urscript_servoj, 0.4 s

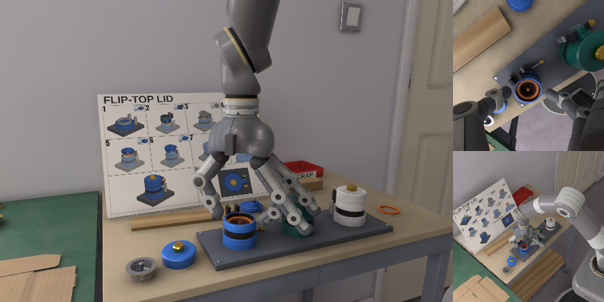R joints -32 30 -33 117 13 47 110, 531 32 69, -1 0 -100, -76 -65 0, 64, tips 0 -45 170, 30 125 157, 0 43 172, -30 116 165. Torso joints 659. Base. Camera 93 319 303, 84 -50 -22, -51 -86 0
servoj([-0.5599, 0.5248, -0.5817, 2.0401, 0.2239, 0.8211, 1.9207])
rq_move(148)
set_thumb([0.000, -0.045, 0.170])
set_index([0.030, 0.125, 0.157])
set_middle([0.000, 0.043, 0.172])
set_ring([-0.030, 0.116, 0.165])
set_torso([0.659])
set_base([0.000, 0.000, 0.0000])

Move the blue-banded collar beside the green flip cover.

servoj([-0.5220, 0.5533, -0.5367, 2.0434, 0.2489, 0.7746, 1.9244])
rq_move(147)
set_ring([-0.030, 0.122, 0.159])
